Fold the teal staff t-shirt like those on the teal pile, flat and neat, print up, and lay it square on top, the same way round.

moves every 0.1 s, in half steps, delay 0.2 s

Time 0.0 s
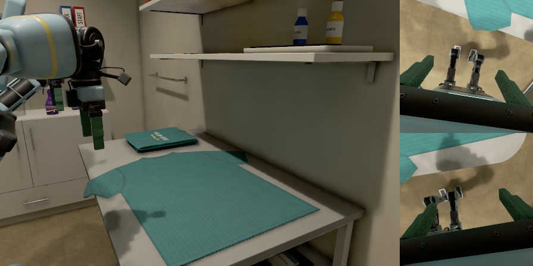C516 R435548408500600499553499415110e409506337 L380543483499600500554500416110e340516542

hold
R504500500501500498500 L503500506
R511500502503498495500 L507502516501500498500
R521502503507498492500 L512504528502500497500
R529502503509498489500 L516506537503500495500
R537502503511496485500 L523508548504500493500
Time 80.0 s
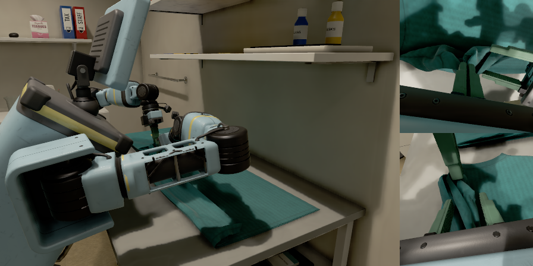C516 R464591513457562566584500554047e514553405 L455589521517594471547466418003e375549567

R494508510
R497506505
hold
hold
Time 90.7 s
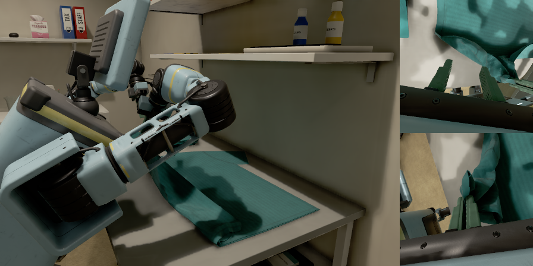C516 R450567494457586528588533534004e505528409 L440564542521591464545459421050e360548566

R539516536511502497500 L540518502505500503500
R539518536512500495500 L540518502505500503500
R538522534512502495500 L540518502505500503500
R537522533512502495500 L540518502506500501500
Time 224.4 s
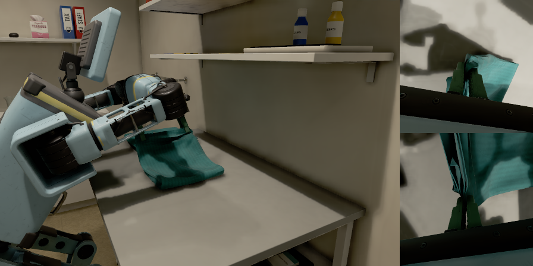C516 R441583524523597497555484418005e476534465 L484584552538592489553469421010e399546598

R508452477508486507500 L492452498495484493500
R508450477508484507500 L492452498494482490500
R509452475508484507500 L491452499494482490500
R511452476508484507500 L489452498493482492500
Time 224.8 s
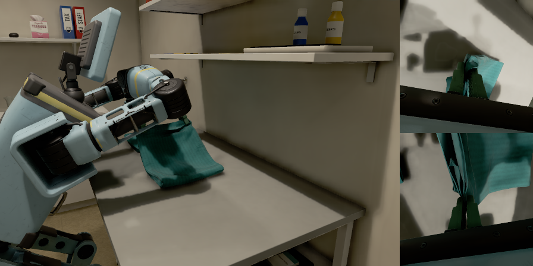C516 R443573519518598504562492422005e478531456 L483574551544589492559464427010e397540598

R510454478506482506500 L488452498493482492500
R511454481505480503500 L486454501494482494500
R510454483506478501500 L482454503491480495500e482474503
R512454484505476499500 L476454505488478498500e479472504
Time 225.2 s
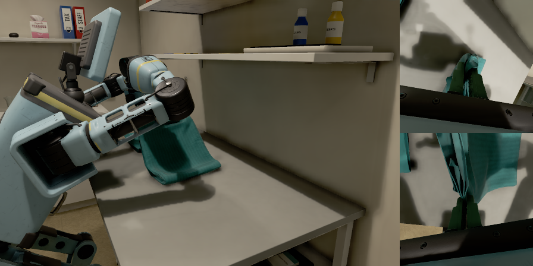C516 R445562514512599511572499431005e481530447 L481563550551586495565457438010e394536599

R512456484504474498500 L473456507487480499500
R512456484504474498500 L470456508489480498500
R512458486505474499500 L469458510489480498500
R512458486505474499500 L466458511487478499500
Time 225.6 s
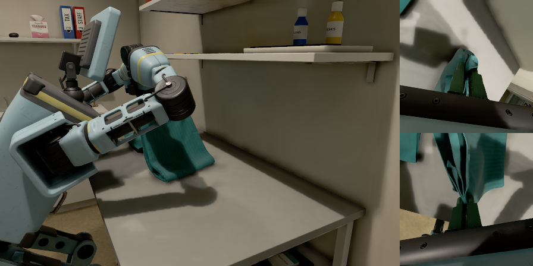C516 R448552510510598517584501445005e481529442 L476553552554584496573451452010e390531600

R511460488504474498500 L465460510487478499500
R509464489504474498500e497492485 L466462508488480498500
R509466492505474496500e494484478 L469466505488480500500
R510468494504474493500e492478477 L470468504487482502500e494498503
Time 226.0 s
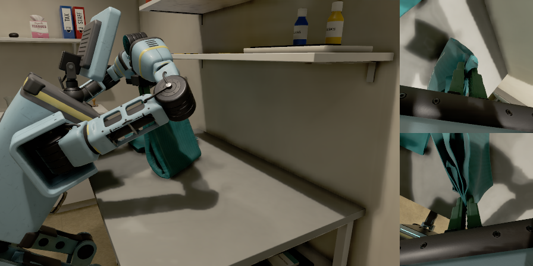C516 R451543507507597522593502463005e482528438 L469544554555583497579447469009e384527602

R510470494503474490500e492482486 L469470501489482503500e495500504
R511472497503476490500 L470474504489482503500
R513470498502476489500 L469472501489482503500
R513472498502476489500 L469472501489482503500
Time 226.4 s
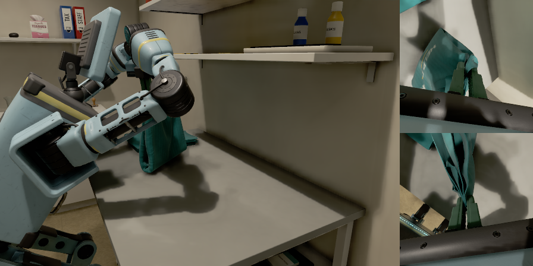C516 R453536505507596527598498482005e480524434 L462537555555583498582445485009e382526603

R514474499502476489500 L469474501489482503500
R513476501503474490500 L469476498487484502500
R512478502504474489500 L470478496487484502500
R512482502502476488500 L470482496489482503500
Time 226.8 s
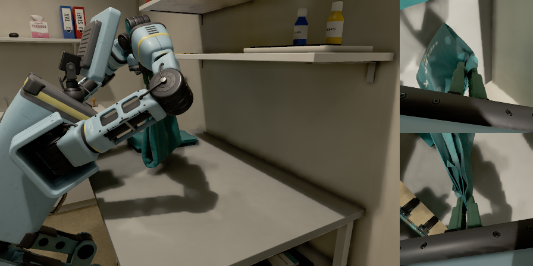C516 R456530505509595529600490500005e480523434 L455531555554584499584446501009e378523603

R510486503502476489500 L469484494489482503500
R507488504502476489500e497492489 L470488492488482505500
R507490504504478489500e493484480 L470490492487482506500
R505490503504478489500e496490484 L471490490490482506500
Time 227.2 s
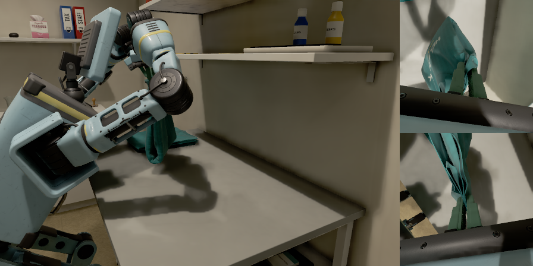C516 R458526505511594533597482519005e480524435 L448527554552585498584448516009e375520603

R505492503503480490500 L474492490490484506500
R505494503503482490500 L477494492490486506500
R503496502503484490500 L479496493491488504500
R502496501502486492500 L480496491493488505500
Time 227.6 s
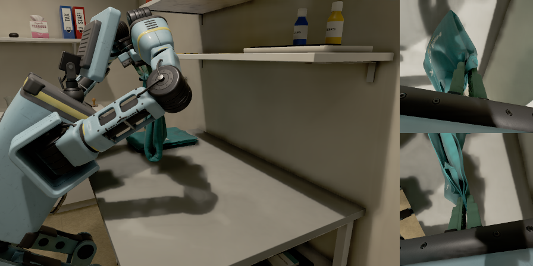C516 R459524506512592537590474534005e479522432 L442525552549587498583454532009e373518602

R502498501501488494500 L483498493494490503500
R503498502500490496500 L488498493495492504500
R501498503500492496500 L490500494496494502500
R499500502502494497500 L491500495496494502500
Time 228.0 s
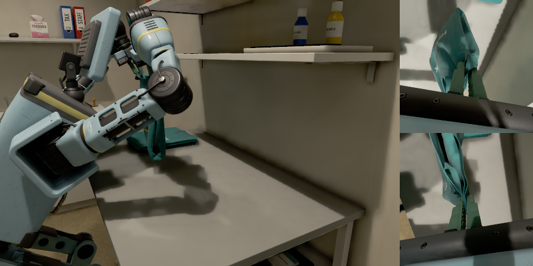C516 R460523506514591540584468543005e480523432 L438524550547588497581459541009e372517602

R500500500
hold
hold
hold
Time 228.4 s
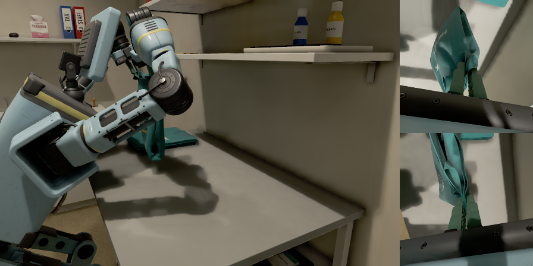C516 R460523507514590542582466546005e480523432 L436524549545589497580461545009e371516602

hold
hold
hold
hold
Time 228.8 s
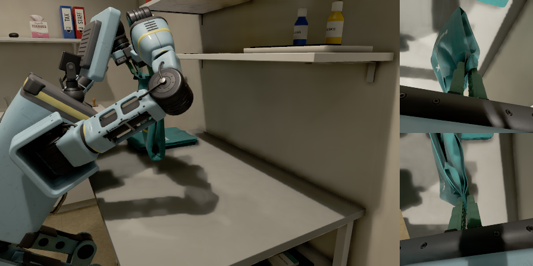C516 R460523507514590542582466546005e480523432 L436524549545589497580461545009e371516602

hold
hold
hold
hold
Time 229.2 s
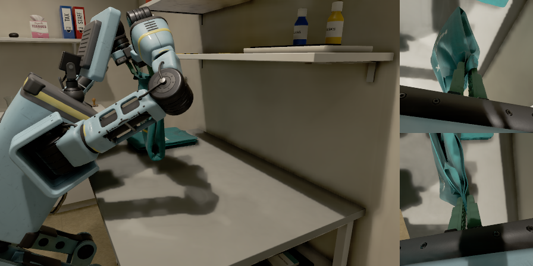C516 R460523507514590542582466546005e480523432 L436524549545589497580461545009e371516602

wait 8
B500503500
B500507500
B500512500
R498500503498500499500 B500516500
B500520500
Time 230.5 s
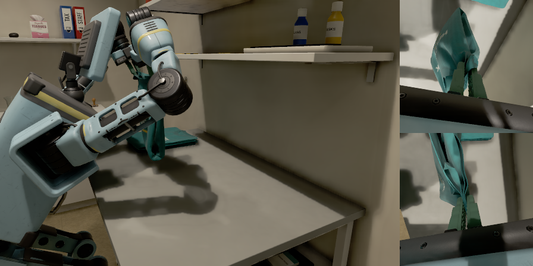C516 R459523508514590542582466546005e479523433 L435524551545589497580461545009e371516603

B500523500
B500526499
B500529499
B499531500
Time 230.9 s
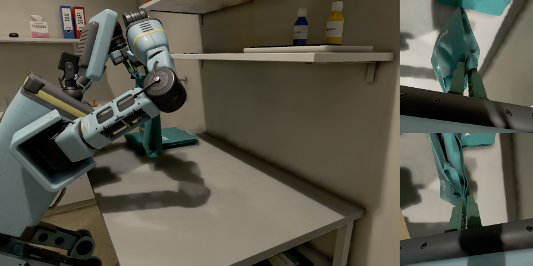C516 R455523516514590541582466546005e475523441 L431524559545589497580461545009e366516610

B499533500
B500536500
B500537500
B500537500
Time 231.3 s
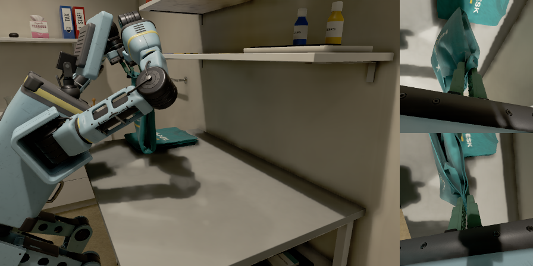C516 R447523528514590541582466546005e468523452 L424524571545589497580461545009e360516622

B500538499
B500537499
B500537499
B500536500
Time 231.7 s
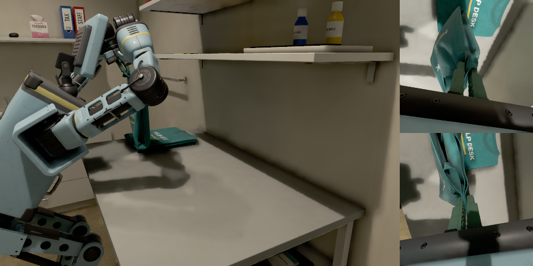C516 R439523543514590541582466546005e460523466 L415524585545589497581461545009e352516636

B499534500
B499532500
B500529500
B500526500
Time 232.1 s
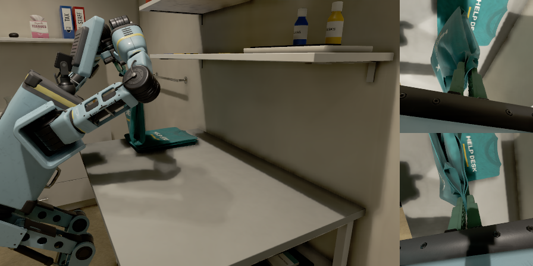C516 R431523556514590541582466546005e452523480 L408524599545589496581461545009e344516650

B500523499
B500520499
B500516500
B500512500
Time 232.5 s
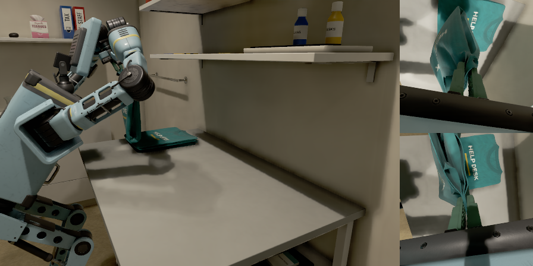C516 R426523566514590541582466546005e446523490 L402524608545589496581461545009e338516660

B500508500
hold
hold
hold
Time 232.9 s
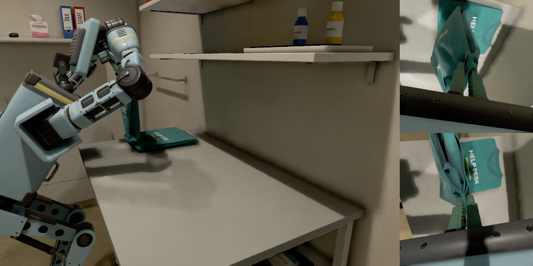C516 R423523570514590541582466546005e443523495 L400524612545589496581461545009e335516665

hold
hold
hold
hold
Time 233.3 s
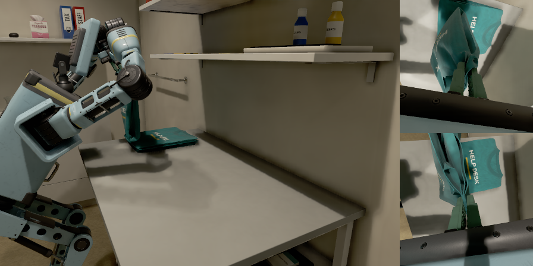C516 R424523569514590541582466546005e443523495 L400524612545589496581461545009e335516665

hold
hold
hold
hold
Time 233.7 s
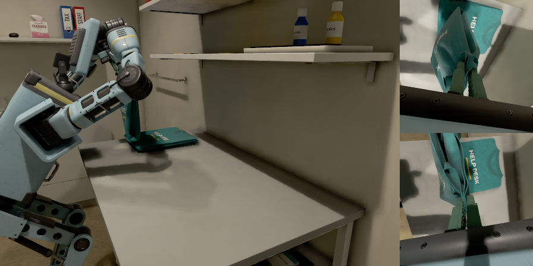C516 R424523570514590541582466546005e443523495 L400524612545589496581461545009e335516665

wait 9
R499504502 L499504502
R498510503 L498510503
R497514505 L497514505
R499518506 L499516506
R499522506501498498500 L499520506499498497500
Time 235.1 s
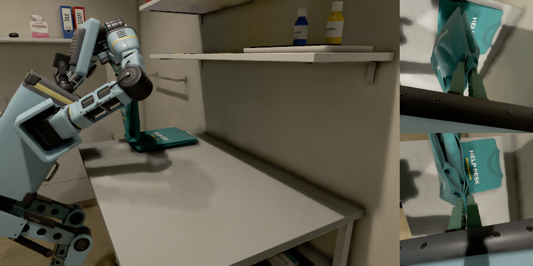C516 R423524570514590541582466546005e443523495 L400526612545589496581461545009e335517665

R499524506 L499524506
R501528505501498498500 L501528505501500498500
R504532505502500497500 L504532505501500498500
R507536504503500495500 L508536507502500497500
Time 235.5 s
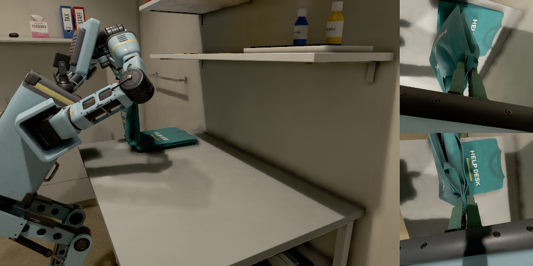C516 R423529572515590542581465546005e444526495 L399530614546589497580460545009e334519668

R509538505503500495500 L510536506503500495500
R518536508503500495500 L519534511503498495500
R529530514502500492500 L528530516505498496500
R536528518503500490500 L533528519505498496500
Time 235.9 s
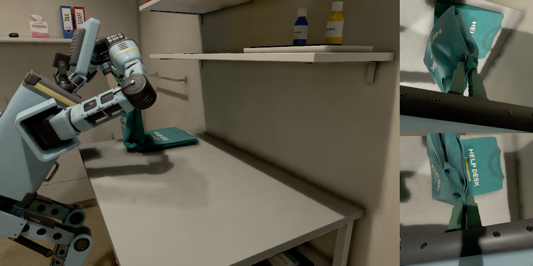C516 R426538573519588544580461545005e447532493 L402539616549587499578457545009e333525671

R536526521503500490500 L536526521506498494500
R536526521503502490500e504512498 L536526521506498494500
R535528520501502491500 L535528520506498497500e508510502
R536528518500502493500 L535528520505498499500e509508501
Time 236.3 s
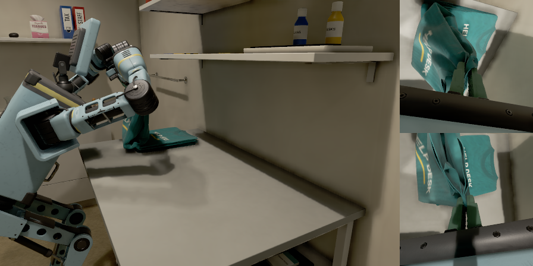C516 R433543577524586545578455544005e448536493 L409545619551586503577453544009e335527672

R533528519501502494500 L535528520505498499500
R533528519500502496500 L533528519505498499500
R533528519499502495500 L533528519504496498500
R531530518499502495500 L533530519504496498500
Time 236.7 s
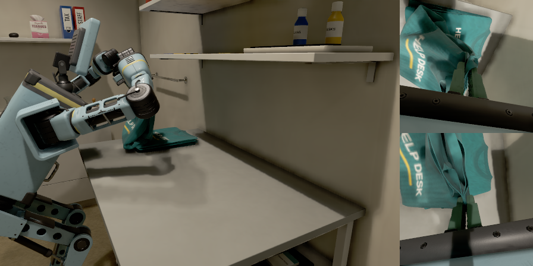C516 R440550581529585545576451543005e449539493 L416551624552585507576450542009e337530672

R531530518498502496500 L531530518504498500500
R532530516498502496500 L531530518503498502500
R532532516497502498500 L531530518503498502500
R529532517497502498500 L529530519503498502500
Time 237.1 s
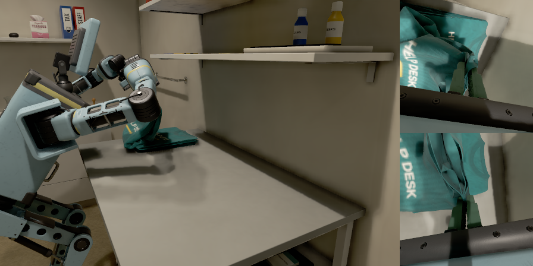C516 R447556585532585542575450543005e450542495 L423558628552585511575449542009e340533672

R529530517497502498500 L529530519503496502500
R529530517497502498500 L531532518e515508495
R530532515497502498500 L531532518503498502500
R530532515497502498500 L529530519502498504500
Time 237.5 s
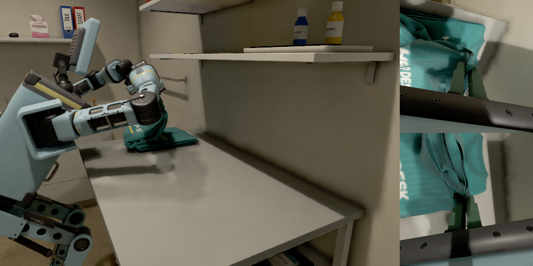C516 R454563589534585540575450543005e451546497 L430565632550585514575449543009e344537671

R529532517495502501500 L528532516501498505500
R529532517492504502500 L529532517500496507500
R530532515493504500500 L531532518500496507500
R530532515493502500500e498504515 L529530517500498507500
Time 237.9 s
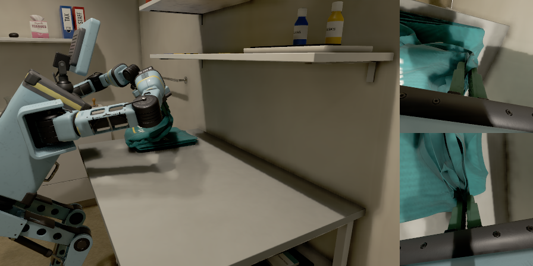C516 R462571593534588534577453544005e451550502 L437573636546588516576452543009e349540669

R530532515494502503500 L528532516500498507500
R529530517494502503500 L529532517500498507500
R529532517492502502500 L529532517502498508500
R529532517493502505500 L529532517499498509500
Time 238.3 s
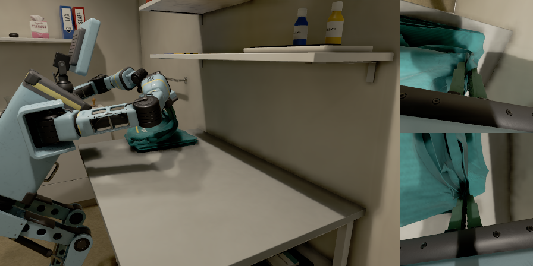C516 R468578596533590530578457544005e451550505 L443579639541590517578456544009e353542667

R529532514493502508500 L527530518498498511500
R527530513492500509500 L527530518498498512500e528508479
R524528514491500511500 L526528515495498513500e527508476
R523526513492500509500 L523524513496498511500e527510476
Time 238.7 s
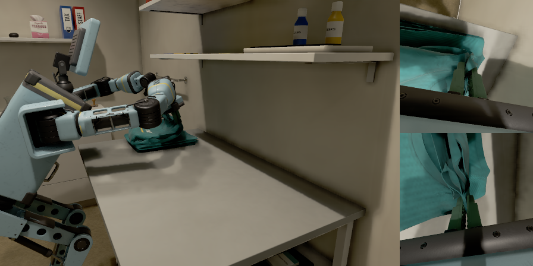C516 R474585599529593524581463546005e450553511 L449586643533593517581463545009e359545664

R521524512494500510500 L521524512496498511500e526510475
R519518511495500509500 L519520511497500510500
R517518510496500507500 L516518509498500508500
R515518506496500507500 L512516507498500508500
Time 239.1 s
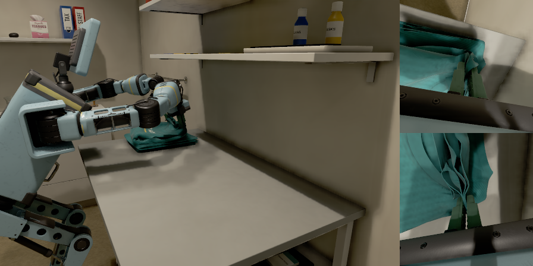C516 R479590602520596519584473548005e448555519 L454591646524596513584472548009e366547658

R510514506497500505500 L512514507499500506500
R509510505496500502500 L509510505498500503500
R507506504496500502500 L507508504498498503500
R503502502
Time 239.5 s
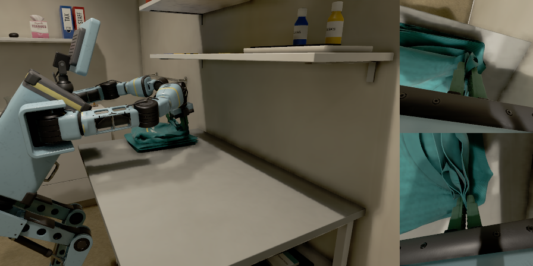C516 R482594603516597516585478548005e446556524 L457595648519597512585478548009e370549653

hold
hold
hold
hold
hold
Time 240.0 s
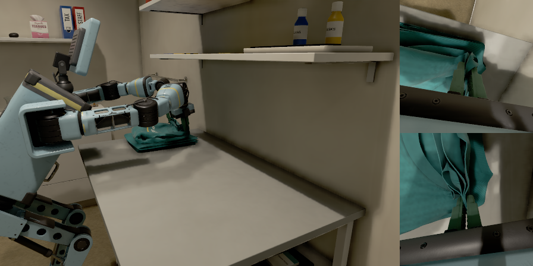C516 R482594604515598515585479549005e445556526 L457595648518598511585479548009e372549652

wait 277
Re500490500
Re499472497
Re499466495
R500500500e497462498
R500502500e496464500
